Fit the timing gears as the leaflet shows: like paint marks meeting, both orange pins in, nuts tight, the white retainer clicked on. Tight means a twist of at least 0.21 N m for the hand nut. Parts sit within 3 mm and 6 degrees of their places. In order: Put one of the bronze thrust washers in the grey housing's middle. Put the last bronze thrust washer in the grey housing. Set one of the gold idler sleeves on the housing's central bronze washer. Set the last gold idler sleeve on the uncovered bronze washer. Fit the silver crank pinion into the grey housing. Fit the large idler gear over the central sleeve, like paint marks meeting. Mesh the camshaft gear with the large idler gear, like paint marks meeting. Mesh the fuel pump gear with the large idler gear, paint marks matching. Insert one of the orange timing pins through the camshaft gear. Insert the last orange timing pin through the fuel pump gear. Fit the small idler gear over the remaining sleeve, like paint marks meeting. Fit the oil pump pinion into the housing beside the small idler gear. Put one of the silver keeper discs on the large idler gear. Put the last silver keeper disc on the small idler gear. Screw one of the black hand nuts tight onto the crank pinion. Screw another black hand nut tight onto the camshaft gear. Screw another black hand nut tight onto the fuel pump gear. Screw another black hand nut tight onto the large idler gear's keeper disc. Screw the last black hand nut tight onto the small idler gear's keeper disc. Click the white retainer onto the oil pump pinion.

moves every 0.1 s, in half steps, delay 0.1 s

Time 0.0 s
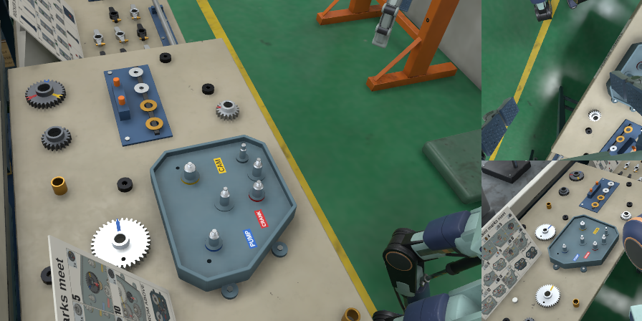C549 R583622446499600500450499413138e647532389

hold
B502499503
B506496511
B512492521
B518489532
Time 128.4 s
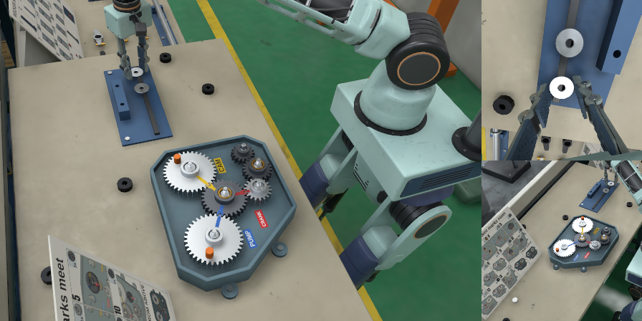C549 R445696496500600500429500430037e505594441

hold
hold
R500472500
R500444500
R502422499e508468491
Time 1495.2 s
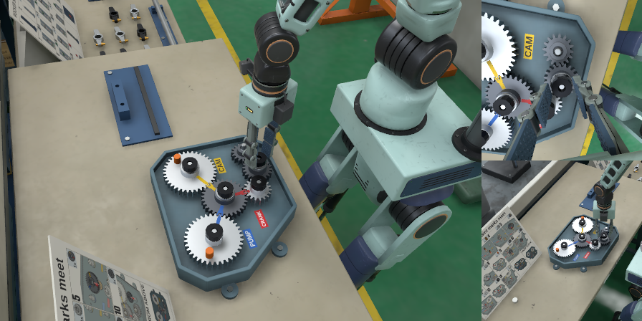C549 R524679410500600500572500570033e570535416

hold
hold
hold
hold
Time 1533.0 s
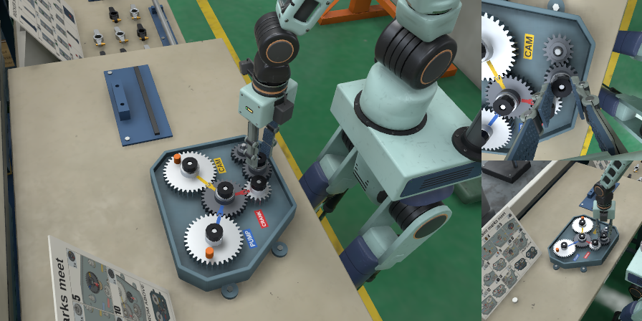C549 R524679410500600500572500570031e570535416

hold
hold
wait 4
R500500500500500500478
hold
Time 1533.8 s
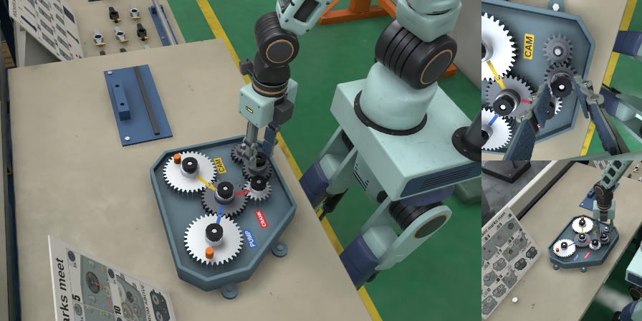C549 R524679410500600500572500570040e570535416

hold
hold
hold
hold
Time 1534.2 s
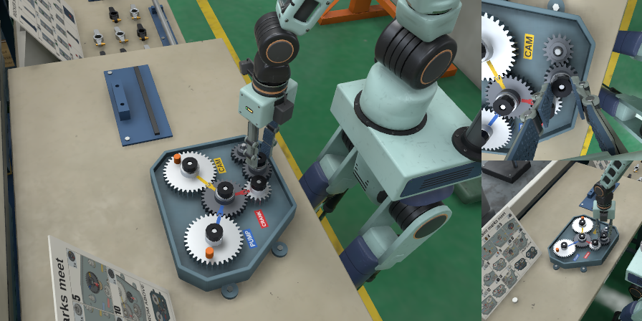C549 R524679410500600500572500570032e570535416

hold
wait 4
R500500500500500500514
R500500500500500500509
hold
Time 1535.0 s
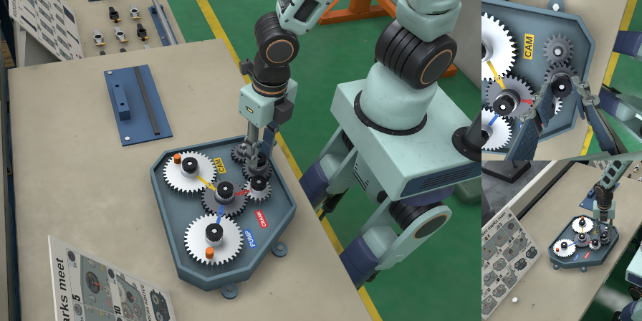C549 R524679410500600500572500570036e570535416

hold
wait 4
R500500500500500500478
hold
hold
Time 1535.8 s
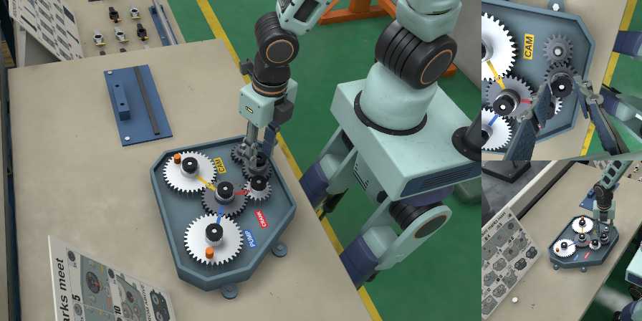C549 R524679410500600500572500570036e570535416

hold
hold
hold
hold
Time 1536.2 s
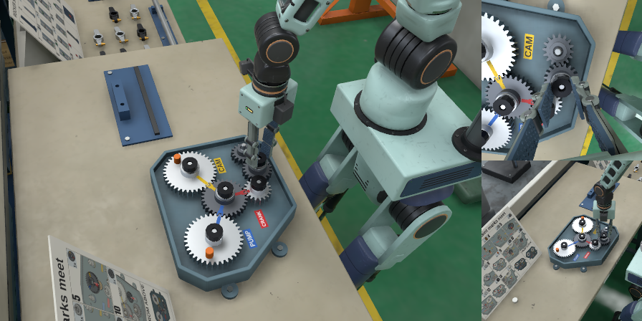C549 R524679410500600500572500570031e570535416

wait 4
R500500500500500500515
R500500500500500500509
hold
hold
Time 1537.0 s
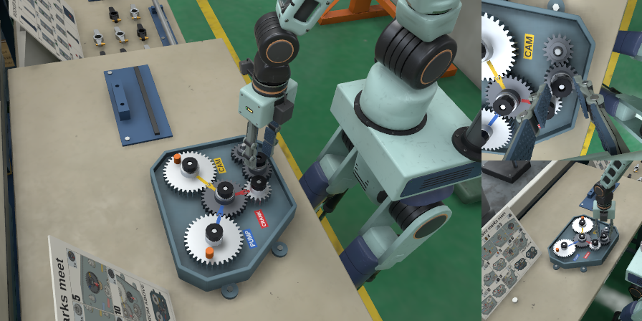C549 R524679410500600500572500570040e570535416

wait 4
R500500500500500500478
hold
hold
hold
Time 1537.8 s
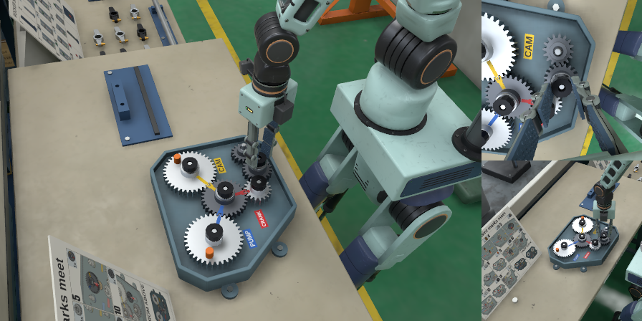C549 R524679410500600500572500570032e570535417

hold
hold
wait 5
R500500500500500500515
R500500500500500500509
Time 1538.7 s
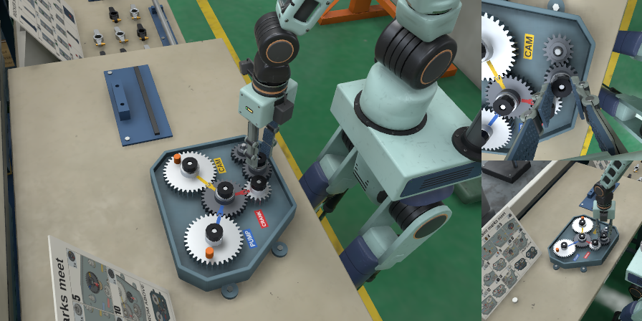C549 R524679410500600500572500570031e570535416

hold
hold
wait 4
R500500500500500500478
hold
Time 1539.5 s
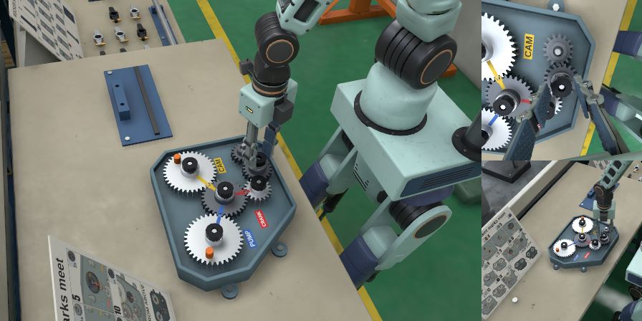C549 R524679410500600500572500570041e570535416

hold
hold
hold
hold
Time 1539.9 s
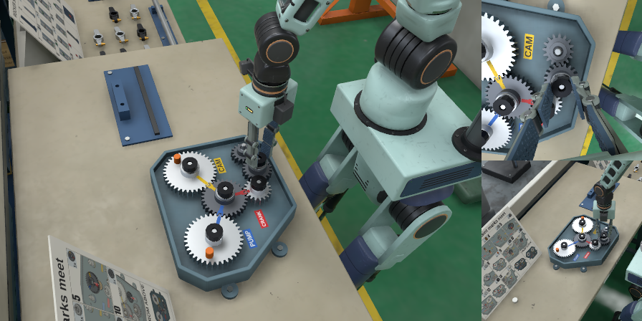C549 R524679410500600500572500570032e570535416

hold
hold
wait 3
R500500500500500500515
R500500500500500500509
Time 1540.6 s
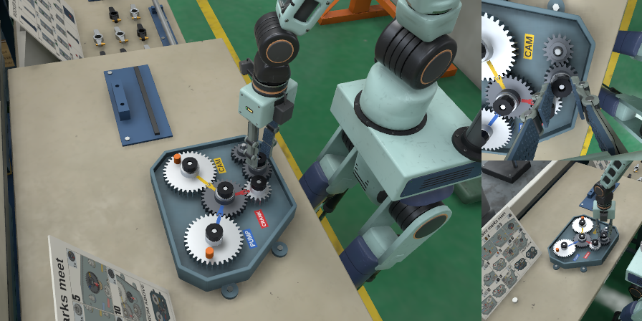C549 R524679410500600500572500570032e570535416

hold
hold
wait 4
R500500500500500500478
hold
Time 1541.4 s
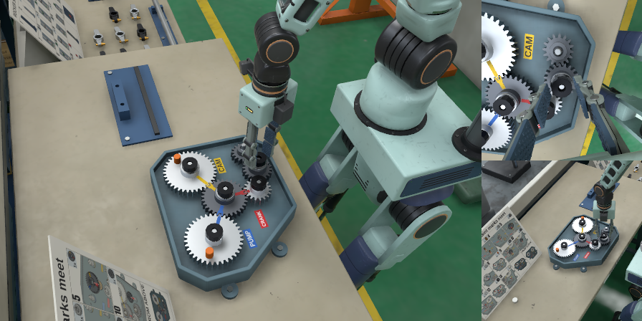C549 R524679410500600500572500570040e570535416

hold
hold
hold
hold
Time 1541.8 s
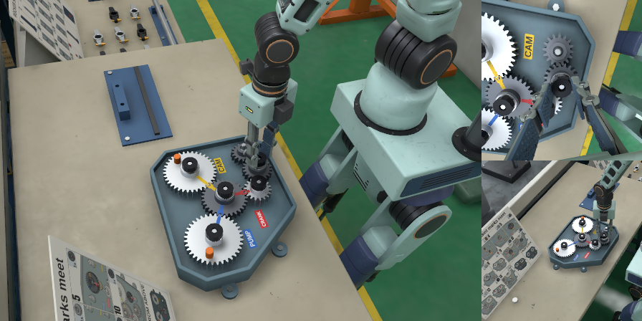C549 R524679410500600500572500570032e570535416

hold
hold
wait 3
R500500500500500500515
R500500500500500500509
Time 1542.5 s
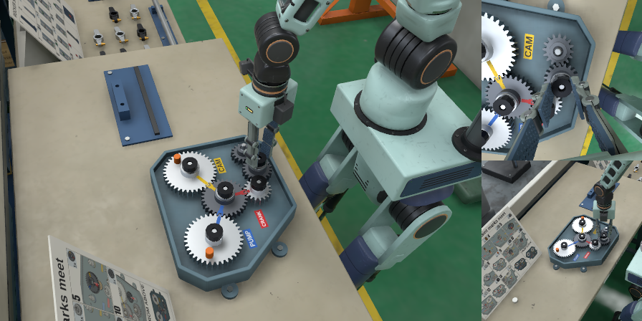C549 R524679410500600500572500570032e570535416

hold
hold
hold
hold
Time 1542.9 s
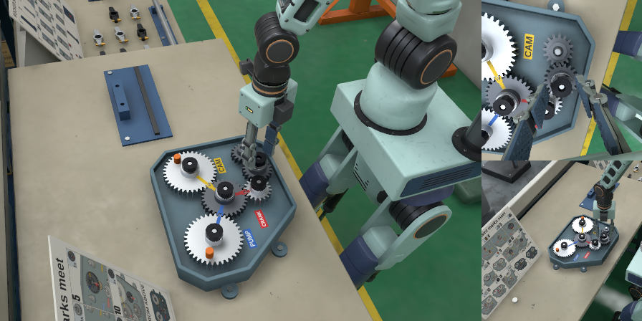C549 R524679410500600500572500570046e570535416

hold
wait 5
R500500500500500500478
hold
hold
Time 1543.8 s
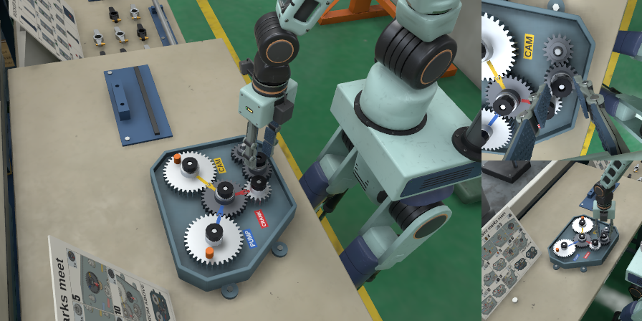C549 R524679410500600500572500570039e570535416

hold
hold
hold
hold
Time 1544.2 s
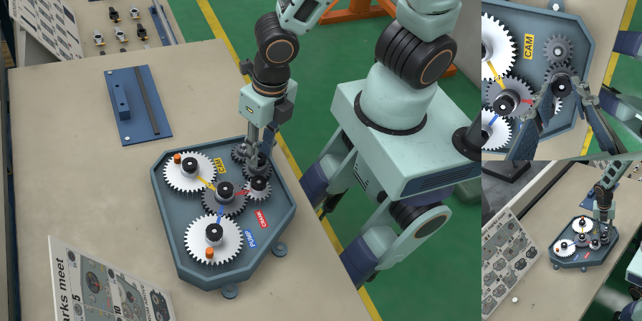C549 R524679410500600500572500570031e570535416

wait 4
R500500500500500500514
R500500500500500500509
hold
hold
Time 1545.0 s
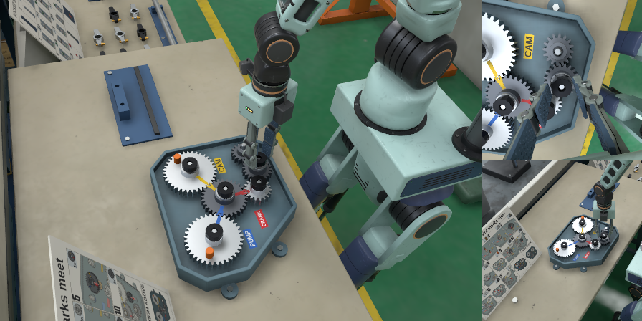C549 R524679410500600500572500570041e570535416

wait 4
R500500500500500500478
hold
hold
hold
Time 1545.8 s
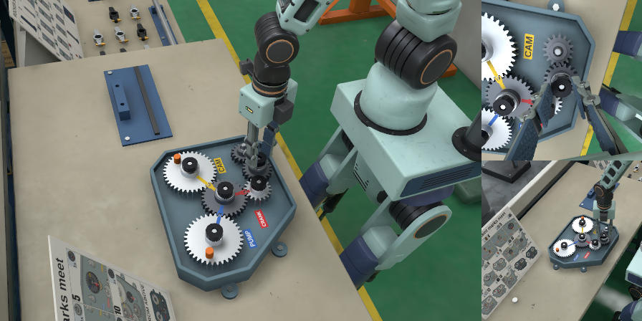C549 R524679410500600500572500570032e570535416

hold
hold
hold
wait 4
R500500500500500500515
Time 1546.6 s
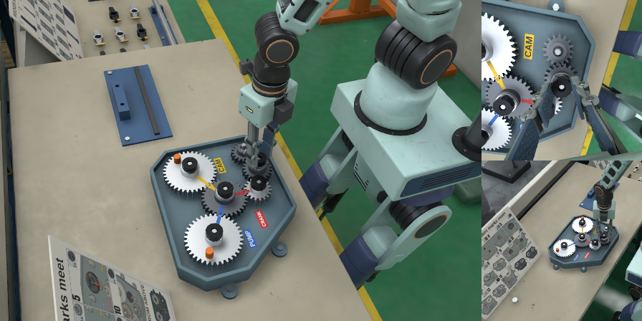C549 R524679410500600500572500570031e570535416

R500500500500500500509
hold
hold
hold
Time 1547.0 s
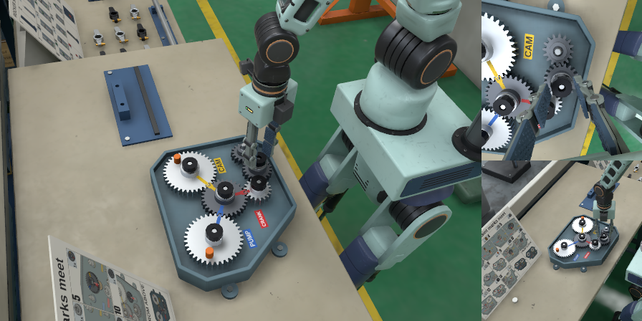C549 R524679410500600500572500570041e570535416

hold
hold
hold
R500500500500500500478
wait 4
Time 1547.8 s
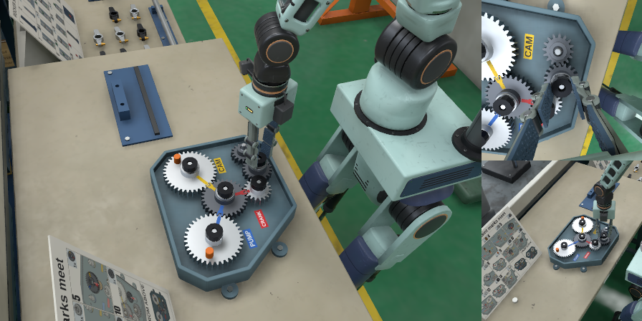C549 R524679410500600500572500570032e570535416

hold
hold
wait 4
R500500500500500500515
R500500500500500500509
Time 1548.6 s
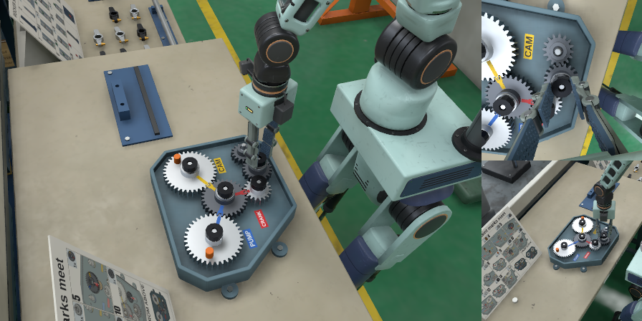C549 R524679410500600500572500570031e570535416

hold
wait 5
R500500500500500500478
hold
hold
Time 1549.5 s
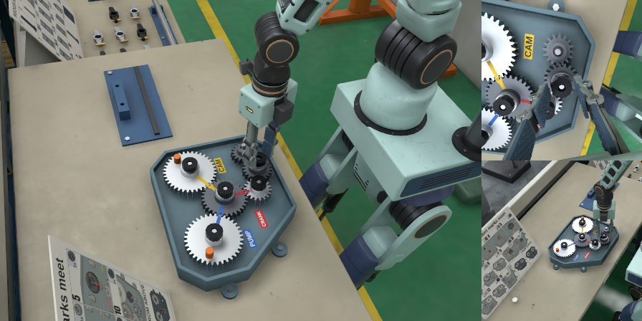C549 R524679410500600500572500570040e570535416

hold
hold
hold
hold
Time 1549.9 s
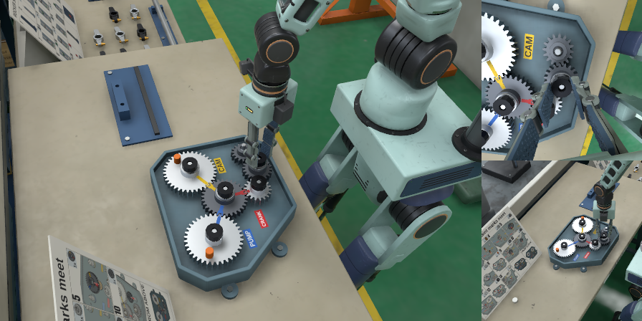C549 R524679410500600500572500570032e570535416

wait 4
R500500500500500500515
R500500500500500500509
hold
hold
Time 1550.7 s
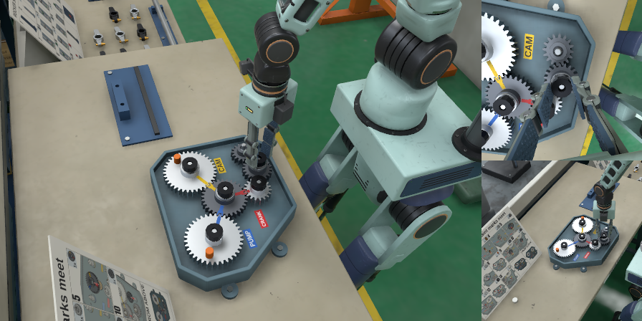C549 R524679410500600500572500570037e570535416

hold
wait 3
R500500500500500500478
hold
hold
